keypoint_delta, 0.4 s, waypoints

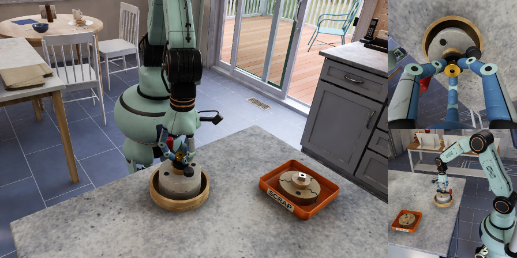R -12 487 635, 0 100 1, -46 1 -89, 24, tips 0 -20 146, 18 9 146, -17 11 147. Base. Camera 617, 3 53 84, 100 -5 0

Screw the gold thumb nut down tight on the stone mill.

R500499500501501480499500520t500514493i479494490m517484489 B500500500
